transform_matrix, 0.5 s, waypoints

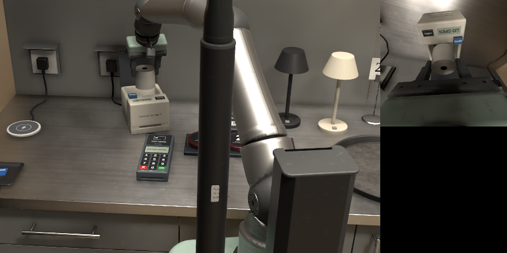R 714 232 176, 36 5 -93, -16 99 0, 59. Base. Camera -839 284 790, 88 -11 -46, -12 -99 1
matrix: -0.921 -0.159 0.356 0.714 -0.149 0.987 0.054 0.232 -0.360 -0.003 -0.933 0.176; gripper: 0.059
base: 0.000 0.000 0.000

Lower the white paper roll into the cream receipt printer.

matrix: -0.920 -0.171 0.352 0.754 -0.159 0.985 0.063 0.237 -0.357 0.002 -0.934 0.146; gripper: 0.049
